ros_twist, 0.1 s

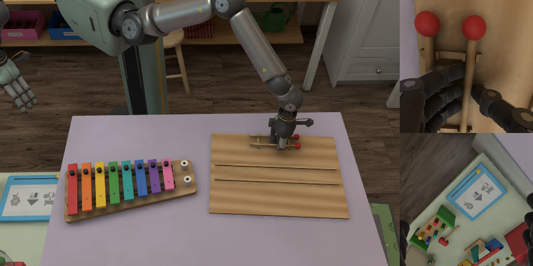R 483 40 204, 0 0 -100, 0 100 0, 126, tips 0 -75 145, 23 74 147, 0 74 147, -23 74 147. L -26 785 28, 0 -1 -100, 81 59 0, 7, tips 0 14 145, 23 -10 147, 0 -11 146, -23 -11 147. Base. Camera 845 1113 1210, -49 -38 -79, -63 78 1

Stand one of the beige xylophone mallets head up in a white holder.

right_twist: {linear: {x: 0.000, y: 0.000, z: 0.000}, angular: {x: 0.00, y: 0.00, z: 0.00}}
right_gripper: {position: 0.126}
right_thumb: {thumb_x: 0.000, thumb_y: 0.000, thumb_z: 0.000}
right_index: {index_x: 0.000, index_y: 0.000, index_z: 0.000}
right_middle: {middle_x: 0.000, middle_y: 0.000, middle_z: 0.000}
right_ring: {ring_x: 0.000, ring_y: 0.000, ring_z: 0.000}
left_twist: {linear: {x: 0.000, y: 0.000, z: 0.000}, angular: {x: 0.00, y: 0.00, z: 0.00}}
left_gripper: {position: 0.000}
left_thumb: {thumb_x: 0.000, thumb_y: -0.042, thumb_z: -0.013}
left_index: {index_x: 0.000, index_y: 0.015, index_z: -0.009}
left_middle: {middle_x: 0.000, middle_y: 0.018, middle_z: -0.007}
left_ring: {ring_x: 0.000, ring_y: 0.028, ring_z: -0.017}
cmd_vel: {linear: {x: 0.000, y: 0.000}, angular: {z: 0.00}}
